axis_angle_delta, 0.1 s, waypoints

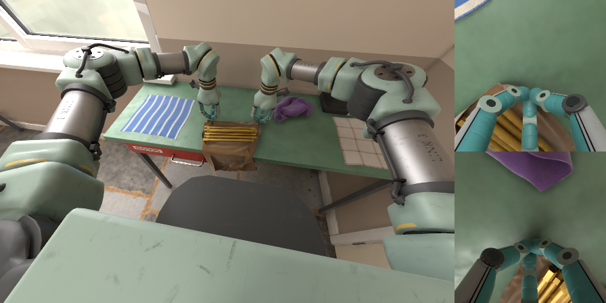R 609 -47 761, 3 1 -100, -100 -2 -3, 0, tips 0 -5 148, 5 3 148, -9 4 148. L 586 169 772, 4 1 -100, 100 0 4, 0, tips 0 7 145, 7 -4 148, -6 -4 147. Base. Head 10 56. Camera 97 13 1243, 55 10 -83, 17 -99 0

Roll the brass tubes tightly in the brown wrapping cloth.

right position: 0.0 0.0 -0.1; gripper: 4.9; thumb: 0.0 3.3 -2.5; index: -3.6 -2.1 -3.7; middle: 3.8 -2.2 -3.7
left position: -1.9 -0.8 -0.5; rotation: -0.36 0.93 -0.01 0.2; thumb: 0.0 -0.3 -0.1; index: -0.6 0.2 -0.4; middle: 0.6 0.2 -0.3
base: 0.0 0.0 0.0
head: -0.3 -0.1
